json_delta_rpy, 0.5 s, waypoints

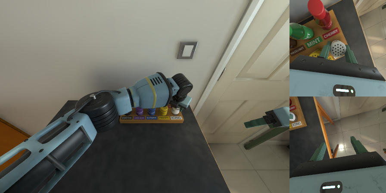R 376 -427 1040, 34 1 -94, 0 -100 -1, 79. L 556 -184 933, 27 -20 -94, -62 -79 -1, 43. Base. Head 0 42. Camera 181 0 1354, 74 0 -67, 0 -100 0

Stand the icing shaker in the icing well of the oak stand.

{"right": {"rotation": {"roll": -0.1, "pitch": 0.0, "yaw": 0.0}}, "left": {"position": {"x": -0.5, "y": 0.0, "z": -9.3}, "grip": 0.36}, "base": {"forward": -0.2, "left": 0.0, "turn_left": 0.0}}
